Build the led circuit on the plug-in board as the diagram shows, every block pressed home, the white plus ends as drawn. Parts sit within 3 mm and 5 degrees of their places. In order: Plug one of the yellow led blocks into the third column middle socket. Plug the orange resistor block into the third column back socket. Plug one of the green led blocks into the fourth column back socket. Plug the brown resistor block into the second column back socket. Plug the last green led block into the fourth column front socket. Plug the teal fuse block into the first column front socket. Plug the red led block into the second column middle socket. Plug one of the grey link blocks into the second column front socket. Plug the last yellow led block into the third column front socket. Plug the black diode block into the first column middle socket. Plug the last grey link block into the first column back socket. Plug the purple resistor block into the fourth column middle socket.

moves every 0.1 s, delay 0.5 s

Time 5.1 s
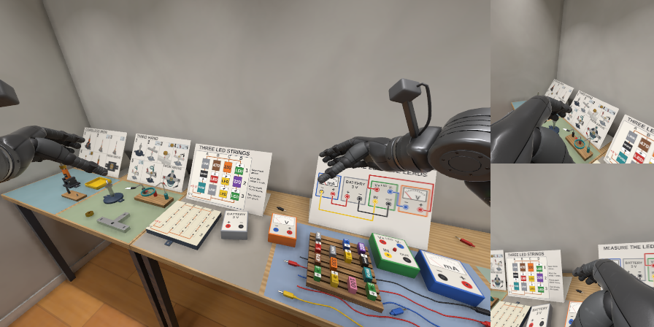C526 R546548344431565533540495592096t515488623i521606624m504606625r487607622l472604602e619567273 L417537336529560575575535444096t515512623i521394624m504394625r487393622l472396602e364570262 E505522

B521548502
B519544501
B517539501
B515533501
B512527501
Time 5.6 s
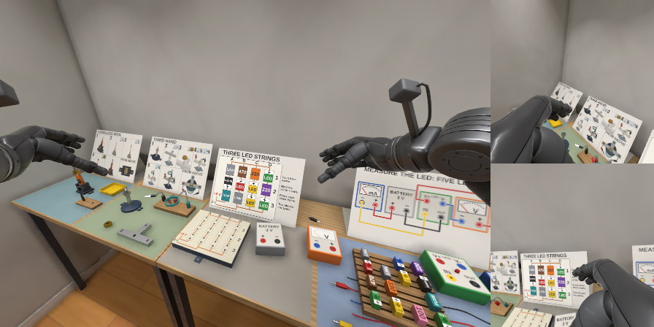C526 R546548344431565533540495592096t515488623i521606624m504606625r487607622l472604602e620567272 L417538336529560575575534443096t515512623i521394624m504394625r487393622l472396602e366569261 E505522

B510522500
B507517500
R501499498 B505511500
hold
hold
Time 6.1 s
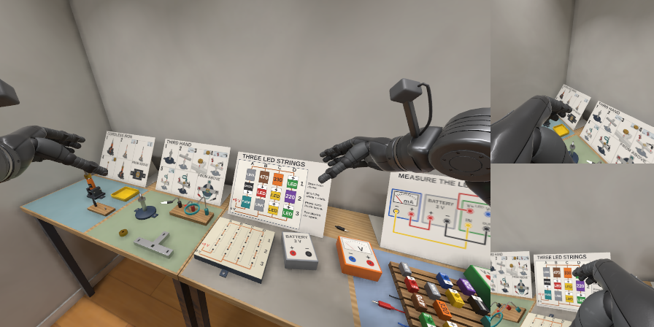C526 R547548343431565533540495592096t515488623i521606624m504606625r487607622l472604602e622567271 L417538336529560575575534443096t515512623i521394624m504394625r487393622l472396602e368570261 E505522

hold
hold
hold
hold
hold
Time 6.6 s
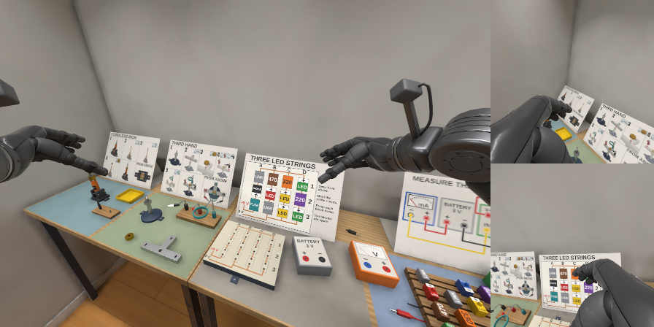C526 R547548343431565533540495592096t515488623i521606624m504606625r487607622l472604602e623567270 L417538336529560575575534443096t515512623i521394624m504394625r487393622l472396602e369570260 E505522

hold
hold
E499501
E483510
E455527
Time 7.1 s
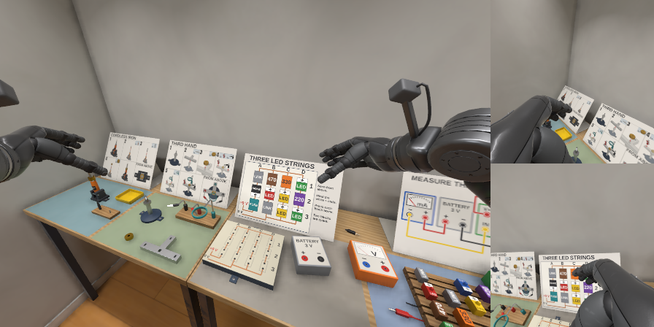C526 R546548344431565533540495592096t515488623i521606624m504606625r487607622l472604602e622567271 L417537336529560575575535444096t515512623i521394624m504394625r487393622l472396602e368570260 E505522

E423545
E403557
E404557
E425545
hold
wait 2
